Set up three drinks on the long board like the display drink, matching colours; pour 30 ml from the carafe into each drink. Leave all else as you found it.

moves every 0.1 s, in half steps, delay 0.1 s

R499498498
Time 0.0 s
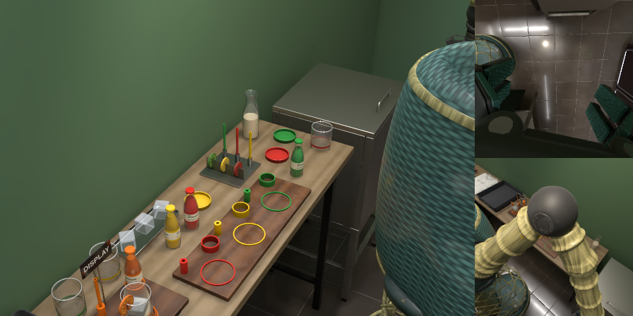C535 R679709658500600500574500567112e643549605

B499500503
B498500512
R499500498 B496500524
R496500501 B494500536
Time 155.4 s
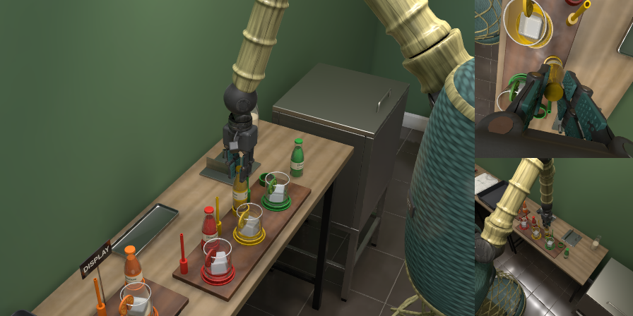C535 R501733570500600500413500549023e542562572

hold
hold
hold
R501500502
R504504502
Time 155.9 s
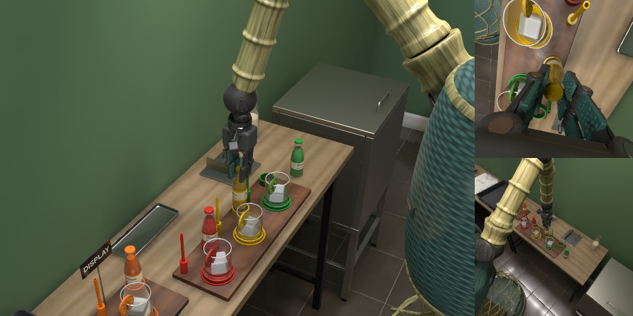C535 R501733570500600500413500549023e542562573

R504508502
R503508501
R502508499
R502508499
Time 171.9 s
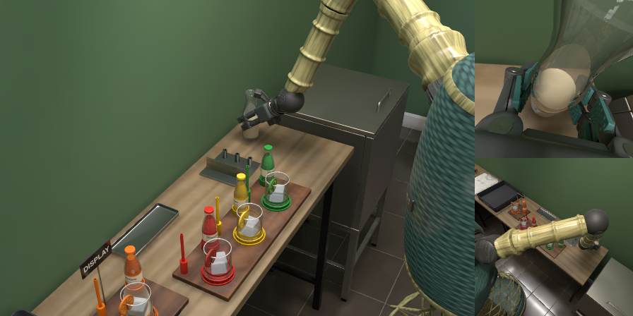C535 R510759682445564553570500571057e586609640

hold
hold
hold
hold
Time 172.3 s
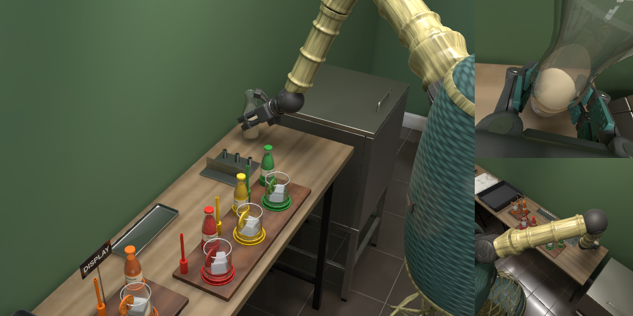C535 R509759682445564553570500571057e586609641

hold
R501502502
R502504503
R502504503
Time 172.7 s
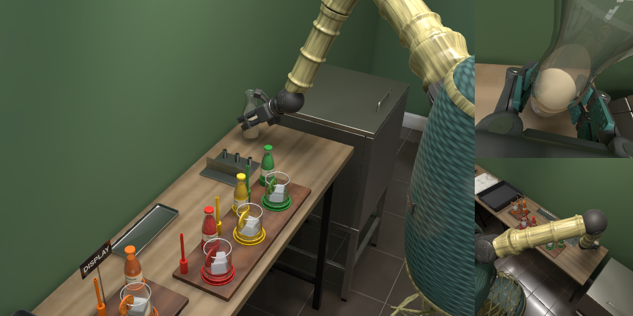C535 R509759683445564553570500571057e587610641

hold
hold
R502480503
R502454503e508458487
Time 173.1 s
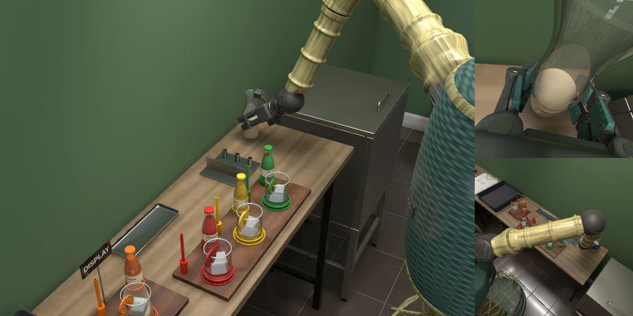C535 R510759683445564553570500571057e588610641

R500426493
R508408476
R514410452496498493500
R521424428491498487500
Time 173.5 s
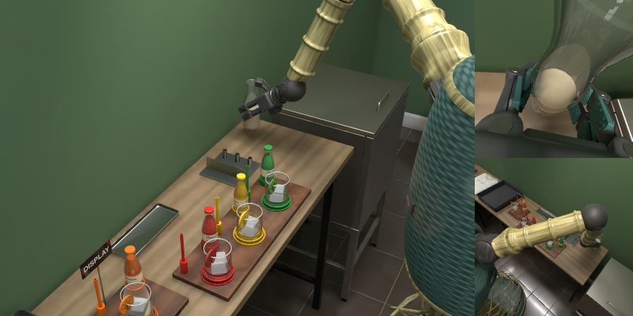C535 R511745682445565552570501572057e588592633

R527444407488496482500
R529464396487496480500
R531476392487496480500
R534482393487496480500
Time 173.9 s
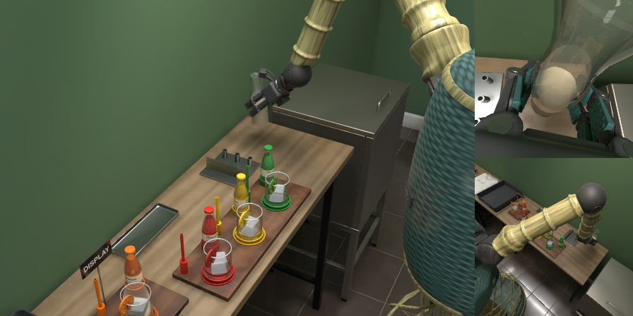C535 R518736665453577544568499573057e580573618

R534488397485494481500
R533490403484494480500
R534494407484496480500
R533496413484496480500
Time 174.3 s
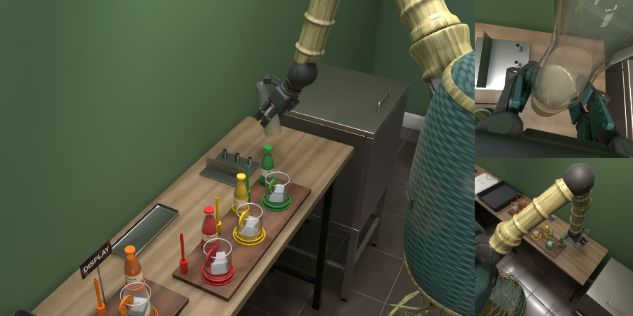C535 R526733643464587533565498576057e573564606

R535500416482496481500
R538500421482496481500
R538502428482496481500
R538504424482496481500
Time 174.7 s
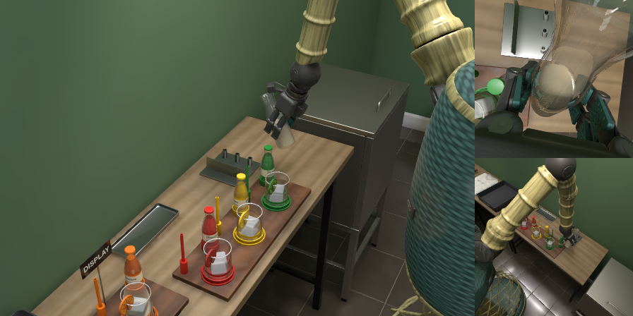C535 R533732623476595522562497578057e567559596

R536496410482496481500
R535488402485496481500
R537486398485496481500
R538488399485494481500
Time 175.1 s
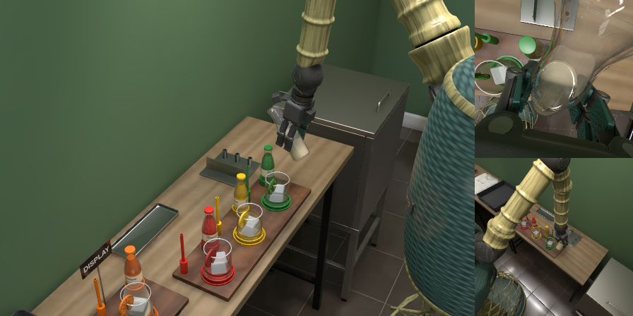C535 R541732606489599510560498580057e561555585

R537492405484494480500
R537494412484496480500
R538502414481496479500
R535508413481496479500
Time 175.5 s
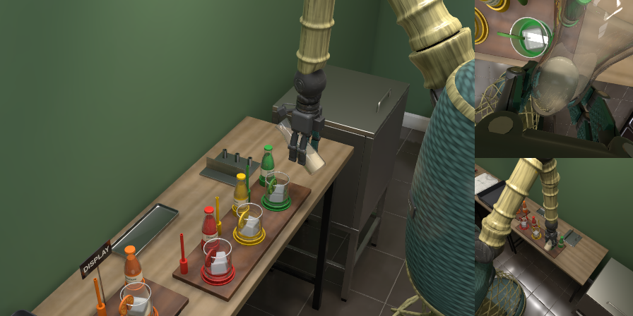C535 R549730585504600499557499582057e554553575

R533528417485496481500
R527550429488496486500
R517572454492498491500
R510582479
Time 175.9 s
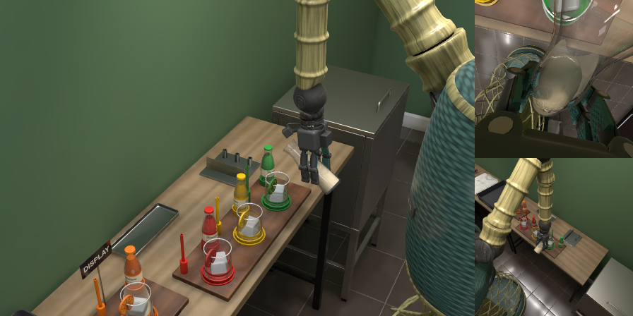C535 R555738569516598489554500584057e542564576

R504576492
R502552496
R502526496
hold
